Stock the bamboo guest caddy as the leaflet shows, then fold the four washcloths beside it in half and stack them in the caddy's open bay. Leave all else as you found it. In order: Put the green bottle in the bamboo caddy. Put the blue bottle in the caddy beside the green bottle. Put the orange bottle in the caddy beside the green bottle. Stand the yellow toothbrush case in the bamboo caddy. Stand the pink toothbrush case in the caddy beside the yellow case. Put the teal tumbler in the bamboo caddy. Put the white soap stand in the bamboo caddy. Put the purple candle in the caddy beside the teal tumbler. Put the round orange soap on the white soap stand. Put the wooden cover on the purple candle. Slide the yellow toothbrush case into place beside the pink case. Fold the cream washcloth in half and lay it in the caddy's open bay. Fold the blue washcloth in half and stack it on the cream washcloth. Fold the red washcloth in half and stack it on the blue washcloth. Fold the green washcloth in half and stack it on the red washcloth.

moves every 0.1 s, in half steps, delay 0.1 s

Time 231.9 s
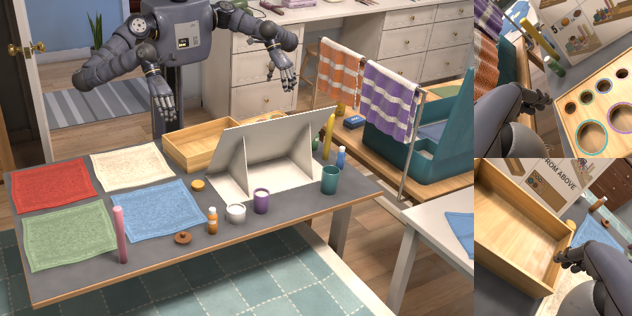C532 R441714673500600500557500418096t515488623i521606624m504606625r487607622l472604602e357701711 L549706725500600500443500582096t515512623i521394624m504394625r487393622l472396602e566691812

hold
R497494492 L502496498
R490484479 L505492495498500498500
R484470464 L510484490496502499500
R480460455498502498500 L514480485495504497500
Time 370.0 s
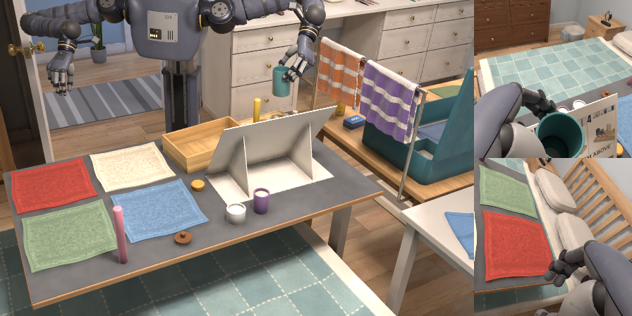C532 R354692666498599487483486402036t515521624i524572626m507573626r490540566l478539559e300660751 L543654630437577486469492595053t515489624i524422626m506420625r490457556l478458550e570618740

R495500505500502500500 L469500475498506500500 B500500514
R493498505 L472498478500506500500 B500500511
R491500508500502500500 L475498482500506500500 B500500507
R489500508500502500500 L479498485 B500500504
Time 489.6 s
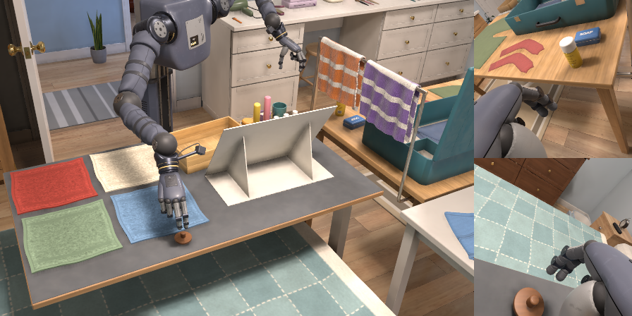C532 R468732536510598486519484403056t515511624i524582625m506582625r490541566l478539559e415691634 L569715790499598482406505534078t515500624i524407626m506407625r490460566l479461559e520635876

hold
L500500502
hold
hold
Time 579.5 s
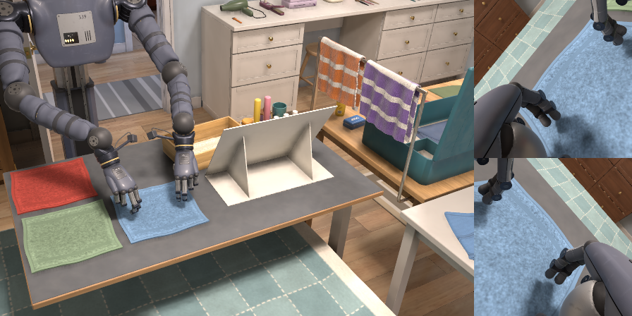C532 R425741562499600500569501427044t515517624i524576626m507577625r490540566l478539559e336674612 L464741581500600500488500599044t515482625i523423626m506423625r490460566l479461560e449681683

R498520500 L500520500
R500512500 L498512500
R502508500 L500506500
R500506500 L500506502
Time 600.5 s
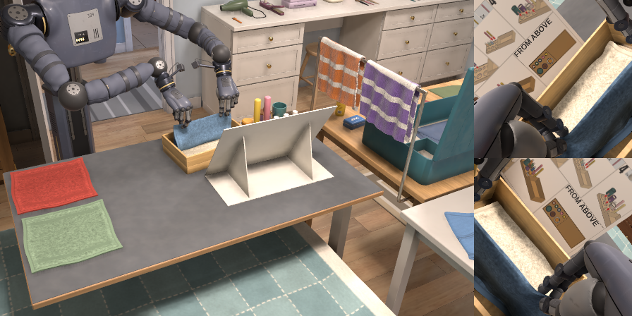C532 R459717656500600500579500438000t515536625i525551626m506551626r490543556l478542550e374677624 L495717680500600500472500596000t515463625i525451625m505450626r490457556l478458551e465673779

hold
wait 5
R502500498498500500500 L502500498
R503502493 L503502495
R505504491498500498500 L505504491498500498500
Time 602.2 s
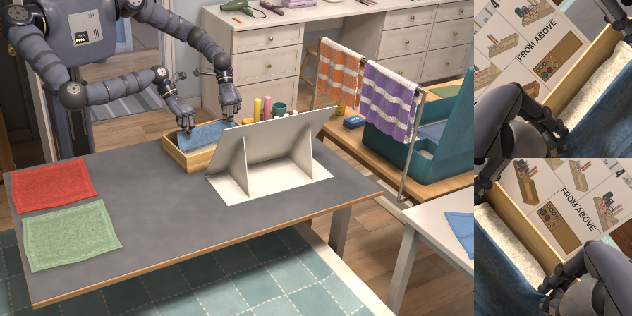C532 R463722651506600492579491439000t515536625i525551626m506551626r490543556l478542550e374677623 L498722675505600492473509596000t515463625i525451625m505450626r490457556l478458551e464677777

R506520489491500493500 L508520488491500493500
R508520486490500492500 L510520488489500494500
R508520486490500492500 L508520486489500494500
R508520486491500493500 L508520486491500493500
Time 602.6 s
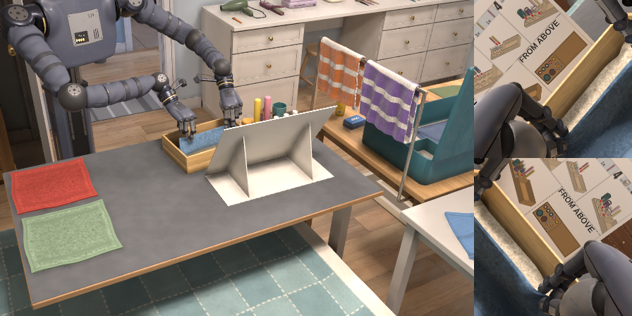C532 R465727648510598485578483440000t515536625i525551626m506551626r490543556l478542550e373679624 L500727672510598485473517595000t515463625i525451625m505450626r490457556l478458551e462680776

R508520486491500495500 L508518488493500493500
R508520488493500495500 L508520488493500493500
R508520488493500495500 L508520488493500493500
R506518489493500495500 L508518488493500495500
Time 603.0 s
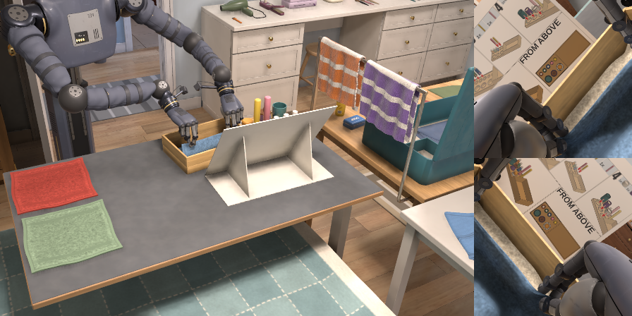C532 R467731645514597479577476441000t515536625i525551626m506551626r490543556l478542550e373680625 L502731668514597479474524594000t515463625i525451625m505449626r490457556l478458551e460683775

R506516489495500495500 L506516489493500497500
R506512489495500497500 L507514491
R505510491 L505510493498500498500
R503508493498500498500 L505506493
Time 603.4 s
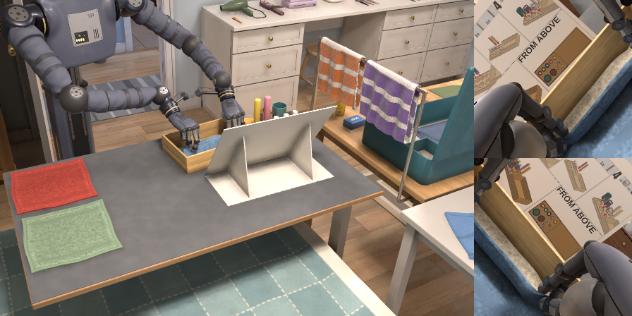C532 R469734642517595475577472442000t515536625i525551626m506551626r490543556l478542550e373682627 L504735666516596476475528593000t515463625i525451625m505449626r490457556l478458551e459686773

R501506496 L503506495498500498500
R500504498
hold
hold
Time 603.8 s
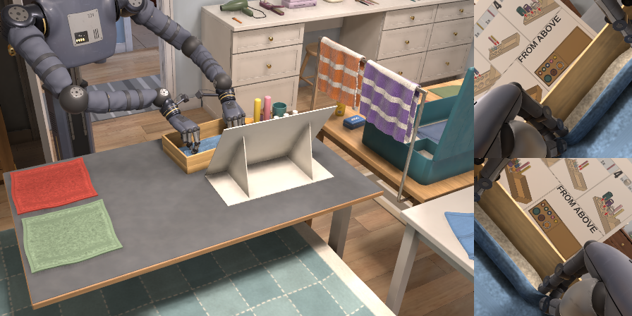C532 R469736641517595475576471442000t515536625i525551626m506551626r490543556l478542550e373682627 L505736665517595474475529592000t515463625i525451625m505449626r490457556l478458551e459686772

hold
Rt504530486i495485493m499487492r500500501l500500501 Lt503471487i495513494m500513492r500500501l500500501
Rt502514494i499501499m500500496r500499504l501498502 Lt501487495i498500499m501500497r500501502l500500503
Rt500494499i500513500m500514499r500498509l501498504 Lt500507499i498486500m501485500r500502505l501502506
Rt499486500i499517500m499518500r500499506l500498505 Lt499514500i498482500m501482500r500503508l501502507
Rt500483501i499516500m499517501r500499503l500499504 Lt499518500i499483500m501482500r500502507
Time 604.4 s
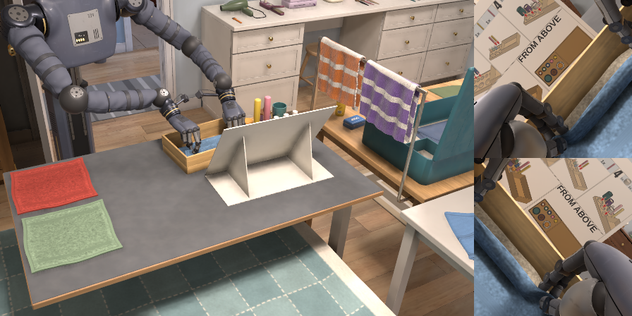C532 R469736641517595474576471442003t515538624i525556626m507556624r490542560l479540553e373682627 L505736665517595474475529592001t516462624i525446626m506445625r490458558l478459554e459686772

Rt500489500i499510499m500509500r500500502 Lt499511501i499489500m500491500l500501503
Rt500497500i500503499m500502500l500500502 Li499496500m500497500r500500502
Rr500500502 Lt500499500
Rl500500502 Lt500499500m500501500r500500501
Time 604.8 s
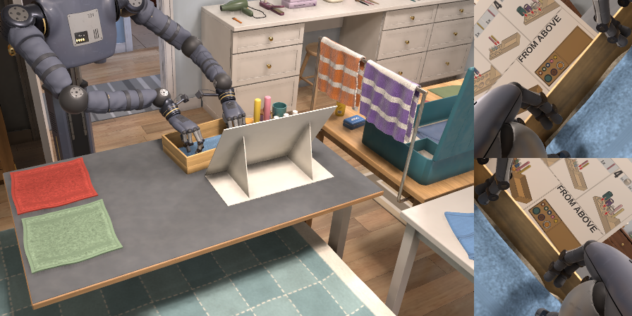C532 R469736641517595475576471442033t515523624i524571625m506571625r490541565l478539557e373682627 L505736665517595474475529592034t515478625i523429626m506429625r490460565l479461559e459686772

Rr500499501
Rl501500502
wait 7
R500494502 L498494500
R498486502e503490493 L498486502502500500500
R498478502502500502500 L498480502502500502500
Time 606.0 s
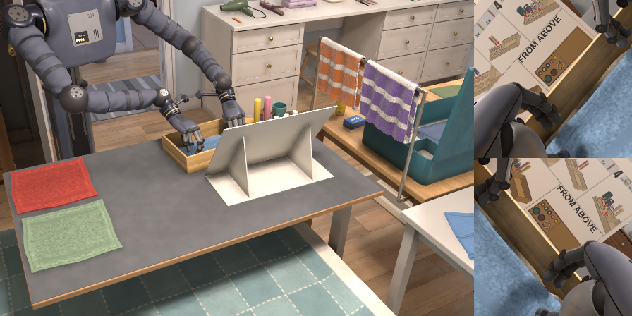C532 R469735641517595475576471442033t515523624i524571625m506571625r490540566l479539560e373682627 L505735665517595474475529592033t515477625i523430626m506430625r490460566l478461559e459686772

R496476501 L496476503502500502500
R496472501502500502500 L496472503502500502500
R494468501505500503500 L494468503505500503500
R486460502509500505500 L486460500509500505500
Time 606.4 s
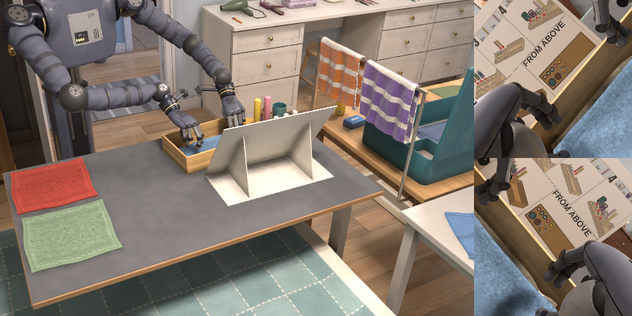C532 R468730642516596476577472442032t515523624i524571625m506571625r490540566l479539560e373680625 L504730666516596476475527593033t515477625i523430626m506430625r490460566l478461559e460684773

R478454502512500508500 L478454500512500508500
R473450497512500510500e491478471 L473450499514500510500
R469452497514500510500e489478469 L471452497514500510500
R464458494514500510500e482484469 L464458494514500508500
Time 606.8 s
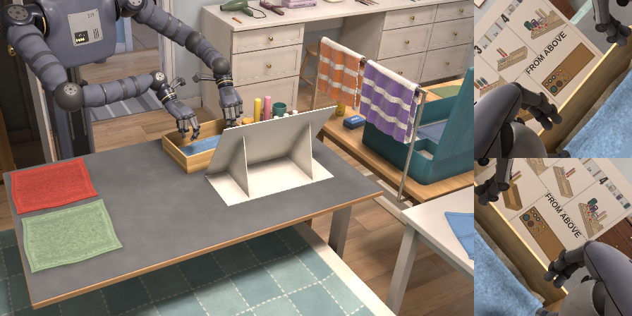C532 R464720642511598484578481440032t515523624i524571625m506571625r490540566l479539560e371676620 L500720666511598484473519595033t515477625i523430626m506430625r490460566l478461559e463681772

R458466489512500508500e474490468 L458466489512502508500
R442478480509502505500e459496462 L442478480507502507500
R426490472505502503500 L428488472505502503500
R418496470505502503500 L419494465504502501500
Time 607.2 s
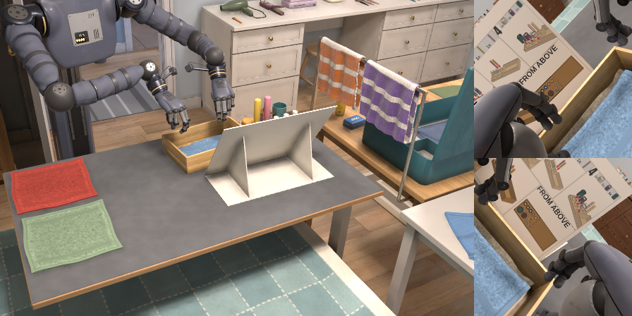C532 R454713640506599492578490439032t515523624i524571625m506571625r490540566l479539560e365674612 L490713664505600492473509596033t515477625i523430626m506430625r490460566l478461559e465680769

R416500470505502503500 L417498464505502503500
R417502468503504504500 L417500466505502503500
R417500468503504504500e427494466 L419500467504504501500
R418500470505502503500e423488467 L419500465502504502500
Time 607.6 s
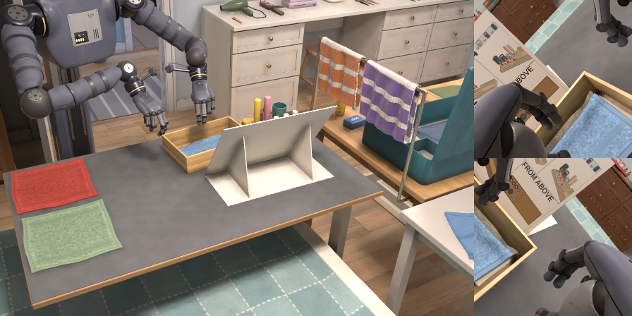C532 R435713633504600495577493437032t515523624i524571625m506571625r490540566l479539560e349675604 L471713657503600495474506596033t515477625i523430626m506430625r490460566l479461559e463685761

R418500470505502503500e418488470 L419500465503502504500
R417500468505502503500 L417500466505502503500
R417502468505502503500 L417498466504502501500
R417502468503502504500 L419500465504502501500
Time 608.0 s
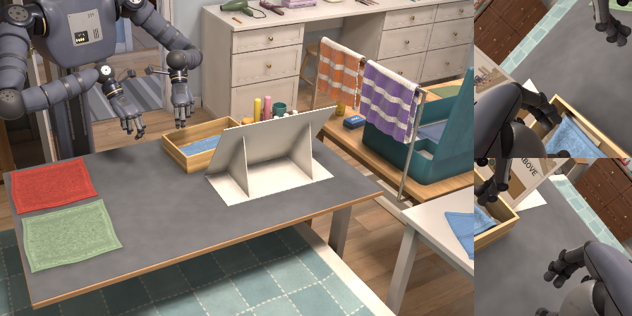C532 R417712627502600498576497435032t515523624i524571625m506571625r490540566l479539560e330673597 L453713649501600498476503597033t515477625i523430626m506430625r490460566l479461559e459690750

R418502470503502504500 L419502465505502503500
R416504470503504504500 L419504465502504502500
R416506470e402462497 L419504465500504500500
R418506470500504500500e401454503 L419506463500504500500
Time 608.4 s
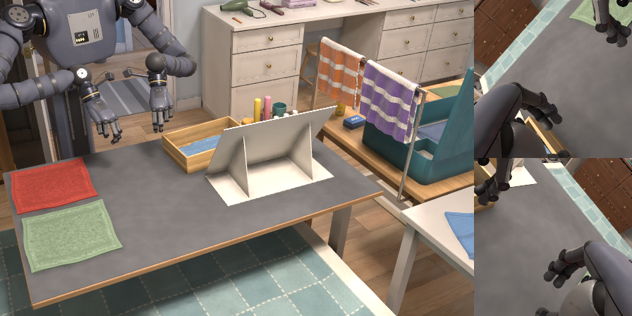C532 R398713620500600500575500434032t515523624i524571625m506571625r490540566l479539560e309668595 L435713642500600500478500598033t515477625i523430626m506430625r490460566l479461559e454694736

R418508470500504500500 L419508463500506500500
R416508470500504500500 L421508465
R418508470500504500500 L421508465500504500500
R418508470500506500500 L419508465498504500500
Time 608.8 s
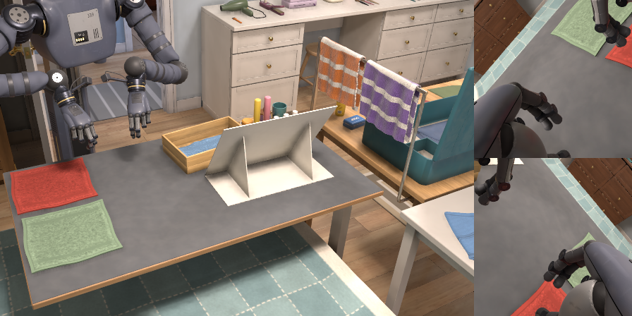C532 R380715613500600500573499432032t515523624i524571625m506571625r490540566l479539560e287657597 L417715634500600500481500598033t515477625i523430626m506430625r490460566l479461559e445697724

R418508470 L419508465498504500500
R416508470500504502500 L419510465500506500500
R418510472500504502500 L421508465e459496450
R425512475500504500500 L426510470500502500500e477484451
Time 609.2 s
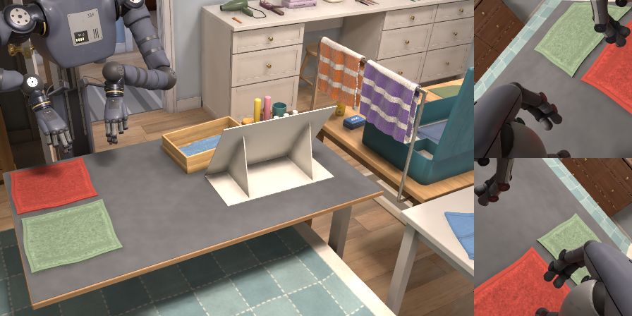C532 R361716606500600500571500429032t515523624i524571625m506571625r490540566l479539560e269642605 L399717626500600500485500599033t515477625i523430626m506430625r490460566l479461559e434699714

R431514475 L435512475500502500500e494474454
R440516480 L441514478e501470457
R446516483 L446516481e501468459
R449518485 L449518485e499468462
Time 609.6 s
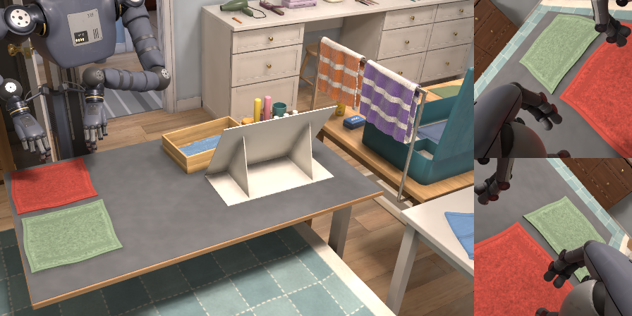C532 R346720601500600500569500428032t515523624i524571625m506571625r490540566l479539560e260628612 L384719619501600501486500599033t515477625i523430626m506430625r490460566l479461559e431694703

R448518483 L451518484e495468462
R453516486 L455516487e490472465
R459514489 L459512489e484486476
R470510491 L470510491e480498487
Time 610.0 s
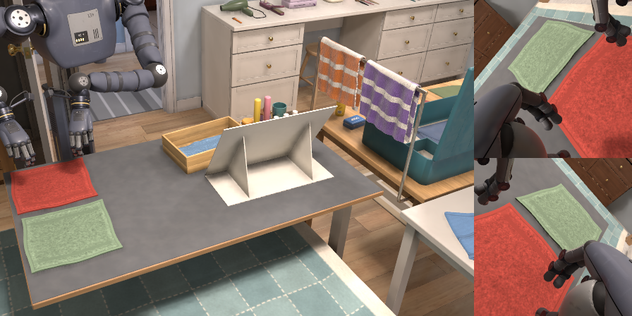C532 R334723597500600500569500428032t515523624i524571625m506571625r490540566l479539560e257621617 L373723616501600501486500599033t515477625i523430626m506430625r490460566l479461559e430687694

R481506493 L481508495e485502495
R489502498 L489504498
hold
hold
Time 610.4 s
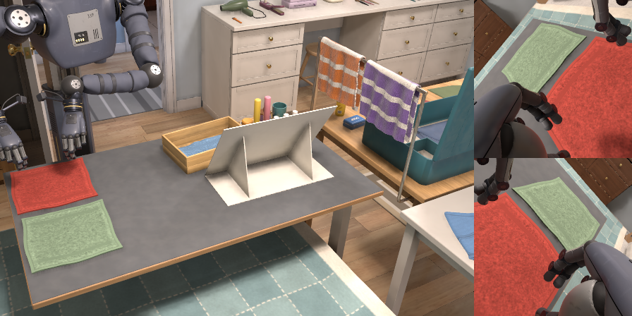C532 R329725596500600500569500428032t515523624i524571625m506571625r490540566l479539560e256619619 L368725615500600501486500599033t515477625i523430626m506430625r490460566l479461559e426687692

hold
hold
R503508495t500495500i500504500m500504500 L504508497t500504500i500496500m500496500
R505518491t500494500i500506500m500506500 L505518493t500506500i500494500m500494500
R506528489m500505500 L508528486
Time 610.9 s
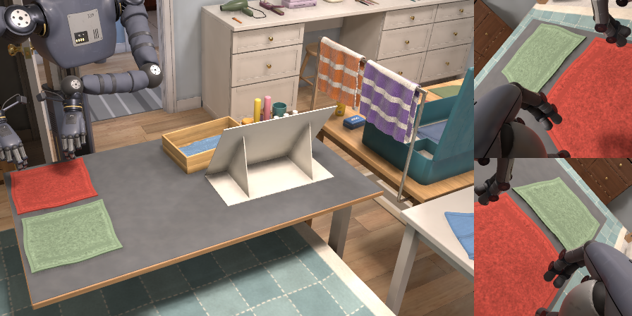C532 R330726596500600500569500428034t515523624i524571625m506571625r490540566l479539560e256620618 L368726614500600500486500599034t515478625i523429626m506429625r490460566l479461559e426687692

R509534484 L507534484
R509540482 L509540484
R509542484 L509540484
R508538488 L506538487
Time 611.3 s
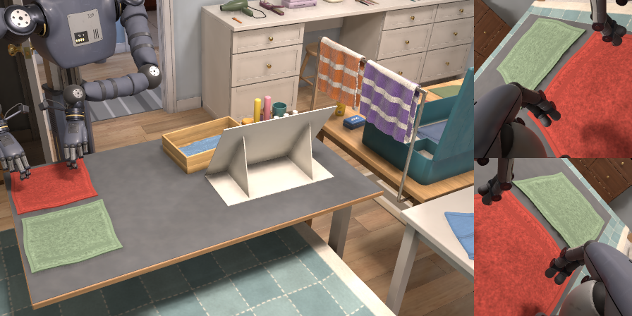C532 R331733592500600500569500428044t515518624i524577625m507576625r490540566l479539560e259627614 L370733611500600501486499599044t515483625i523424626m506424625r490460566l479461559e424688693

R505534493 L505536493
R502532498 L502532498
R500530500 L502530500
R500522500 L500522500
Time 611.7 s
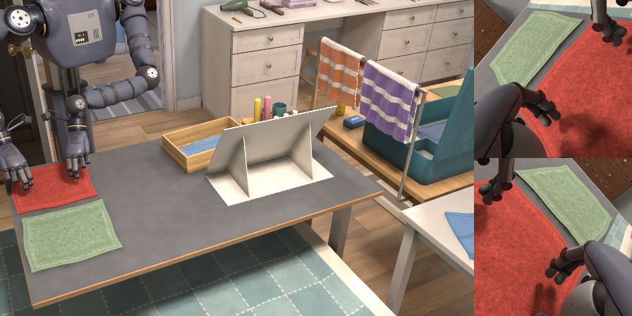C532 R333741590500600500569500428044t515518624i524577625m507576625r490540566l479539560e262633610 L371741609500600501486499599044t515483625i523424626m506424625r490460566l479461559e422690694

R500514500 L500514500e502500502
R500508500 L500508502e504498499
R500506500 L502506502e502500502
hold
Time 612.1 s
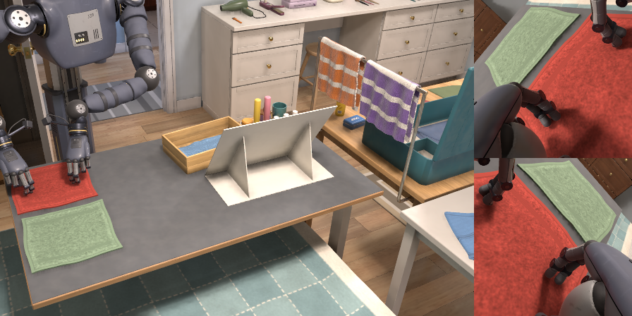C532 R333745590500600500569500428044t515517624i524577625m507576625r490540566l479539560e263636609 L371745609500600500486500599044t515483625i523424626m506424625r490460566l479461559e422691694

R500504500 L500506500500500500500
R500506500i499500500
Lt501500500
Li501500500
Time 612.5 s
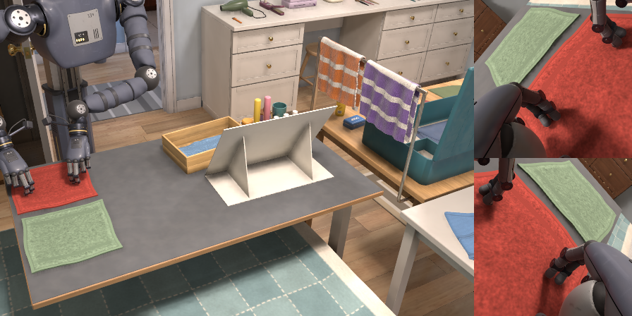C532 R333745590500600499569500428044t515517624i523576625m506576625r490540566l479539560e263636609 L371745609500600500486500599044t515483624i524424626m506424625r490460566l479461559e422691694

Ri500499500
Rt500504500i500496500m500496500 Lt501495500i500505500m500504500
Rt500505500m500495500 Lm500505500
Ri500495500 Lt500495500i500506500
Ri500495500m500495500 Lt500495500i500506500m500505500
Rt501505500m500495500 Lt500495500i500507500m500505500
Rt501506500i500495500m500495500 Lt500495500i500507500m500505500
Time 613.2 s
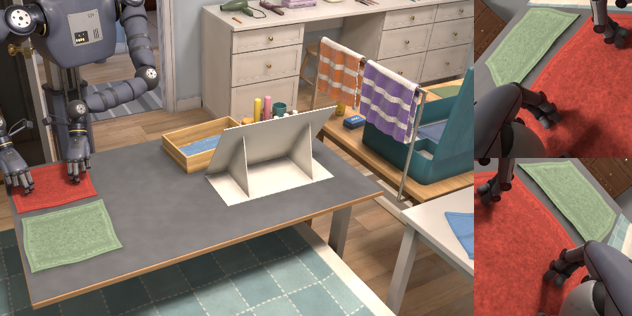C532 R333745590500600499569500428040t514518625i524573625m506572625r490540566l479539560e263636609 L371745609500600500487500599038t515480625i524428626m506428625r490460566l479461559e422691694

Rt501501500i500495500m500495500 Lt500494500i500508500m500505500
Ri500495500m500495500 Lt500494500i500509499m500506500
Ri500494500m500494500 L502506502t500494500i499509499m500506500
Ri500493500m500494500 Lt501493500i499510499m500506500
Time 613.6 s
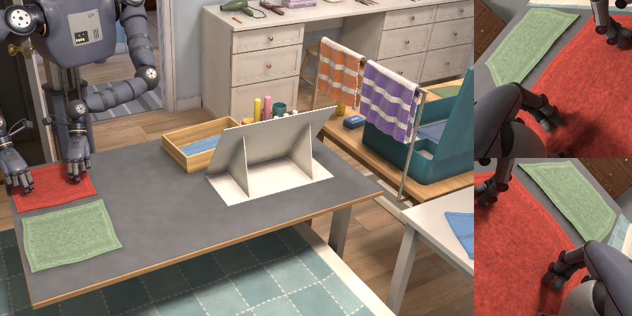C532 R333745590500600499569500428035t514518625i524569626m507568626r490540566l479539560e263636609 L371745609500600500487500599028t514476625i524433627m507433626r490460566l479461559e422691694

Ri500493500m500494500 Lt501493499i499508499m500506499
Ri499492499m500494499 Lt500492499i500508499m500506499
Ri499491499m500493499 Lt500492499i500508499m500506499
Ri499491499m499493499 Lm500505500
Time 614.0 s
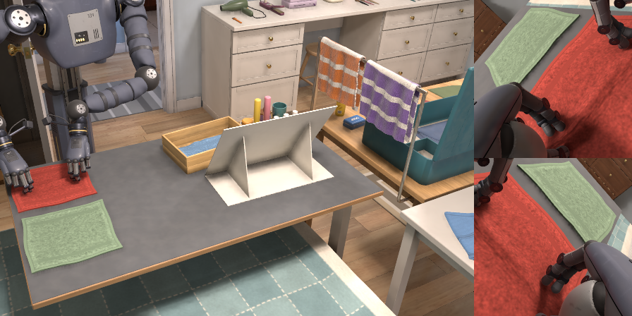C532 R333745590500600499569499428031t514517625i525564626m507562626r490540566l479539560e263636609 L371745609500600500487500599016t515471625i524442626m507440625r490460566l479461559e422691694

Ri499492499 Lt500494499i499507499m500505500
Ri499497499m500494500 Lt500494500i499507499m500505500
Lt500494500i499507499m500506500
Rm500494500 Lt500493500i499504499m499506500
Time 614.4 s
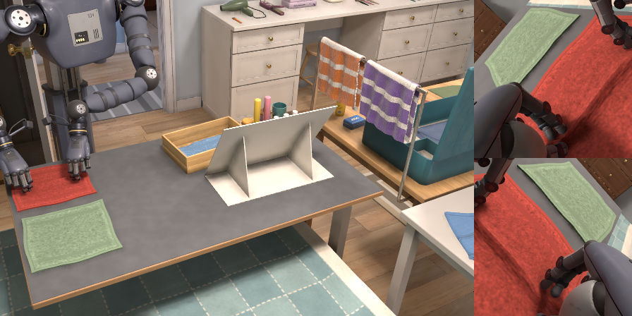C532 R333745590500600499570499428025t514517625i524559626m506556626r490540566l479539560e263636609 L371745609500600500487500599007t515467625i525446626m507444626r490460566l479461559e422691694

Rm500493499 Lt500497499i499502499m499507499
Rt501510499i500496499m499496498 Lt500493498i499505498m499504498
Rt502522496i499491497m499491495r500500498l500500498 Lt502481494i497510496m499509495r500500499l500500499
Rt503533491i497486495m498487492r500500497l500500497 Lt504470488i496514494m499513492r500500497l501500497
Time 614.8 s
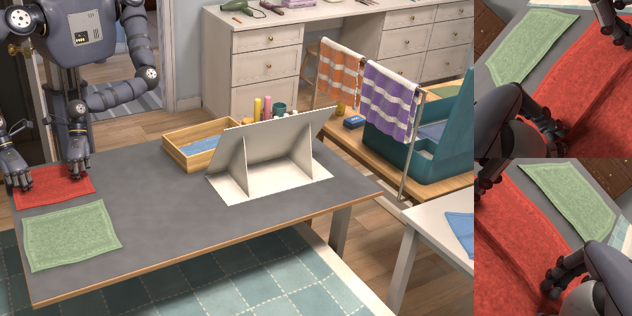C532 R333745590500600499570499428022t515518625i524558625m507552626r490540566l479539560e263636609 L371745609500600500487500599004t514467626i524449626m506448627r490460566l479461559e422691694

Rt503532489i497485494m498485492l501500497 Lt505462483i494517492m498516490
Ri498488495m498487493r500500497l501501497 Lr500500497
Rt503523491i498488495r500500497 Li493515493m496515491r500500497l501499498
Rt503524490i497488495m498486493l500500498 Li493517492m496516491l501499498
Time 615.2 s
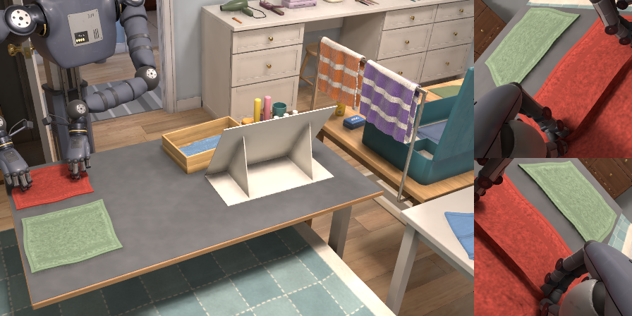C532 R333745590500600499569499428000t516534622i523550623m507548624r490540563l479539556e263636609 L371745609500600500486500599000t515465625i525450626m508448626r490460563l479461556e422691694

Rt502525490i496487495m497485493r500500497l500500498 Lr500500497l500500498
Rt502526489i496486495l500500498 Lr500500497l500500498
Rt502527489i495486495m498485492r500501497l500501498 Ll500500498
Rt502529488l500501498 Lr500499498l500499498
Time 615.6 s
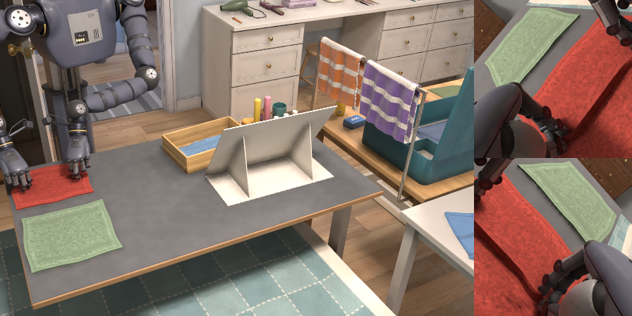C532 R333745590500600499569499428000t516533623i526548624m506546625r491540559l479540554e263636609 L371745609500600500487500599000t514464625i525450626m507448626r491460560l479460554e422691694

Rt502530488
Ri495486493m498487491r499501499l500501499 Lr499499498l500499499
Ri496485493r499501499l500501499 Lr499499499l500499499
R496504499t503531487
R496500499r500501499 L504500499r500498499l500499499
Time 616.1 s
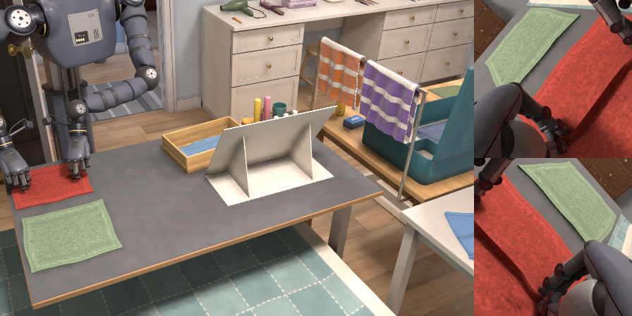C532 R333745590500600499569499428000t516532624i524548625m506545625r490541557l478542551e263636609 L371745609500600500486500599000t515464625i525450626m508448626r490459557l478459551e422691694

R496494499r500502499 L504494499
R496486499 L502488500
R498478500 L502480502
R498474502 L502474502
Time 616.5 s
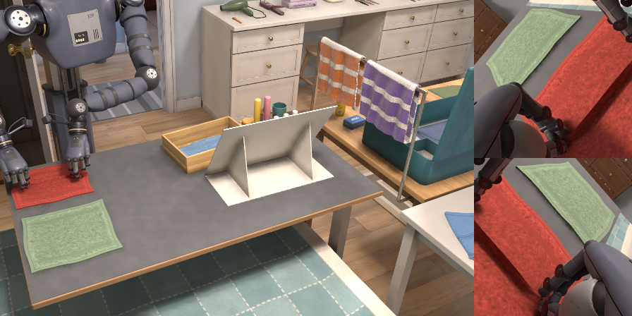C532 R333743590500600500569500428000t516532624i523548625m506544624r490543556l478542551e263635610 L371743609500600500486500599000t515464625i525450626m508448626r490457556l478458551e422690694

R500472500 L502472502
R500472498 L500470500
R502470498 L502468500
R504460499 L504460499
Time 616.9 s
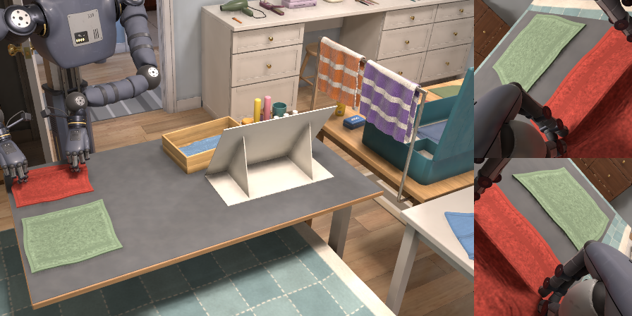C532 R333737590500600500569500428000t516532624i523548625m506544624r490543556l478542551e261631612 L371737609500600500486500599000t515464625i525450626m508448626r490457556l478458551e424689693

R504450501 L506452501e516478489
R506446501 L506446501e523466482
R506448501e485472521 L508446501e527460479
R506448499 L508448501e523464482
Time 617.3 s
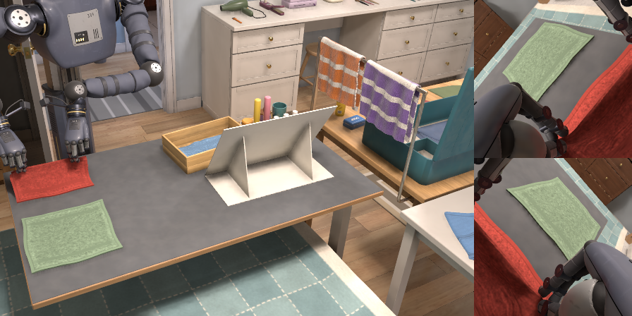C532 R334726590500600500569500428000t516533624i523548625m506544624r490543556l478542551e258624615 L372726609500600500486500599000t515464625i525450626m508448626r490457556l478458551e427684690

R508448499 L508448501e524462484
R511452502 L514450502e528458485
R519456505 L521456504e531462493
R534458508 L534460510e542456497
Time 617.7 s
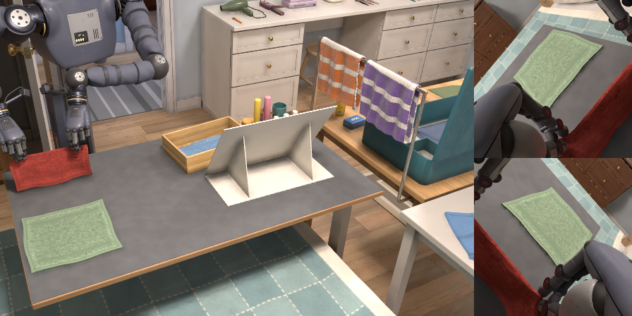C532 R336715590500600500569500428000t516533624i523548625m506544624r490543556l478542551e256618619 L375715609500600500486500599000t515464625i525450626m508448626r490457556l478458551e433676687

R545460513 L547460516500498500500e554456507
R556466517500498500500 L558464520e550480522
R564472519500496500500 L565470523e549498534
R569474521 L570474526502498500500
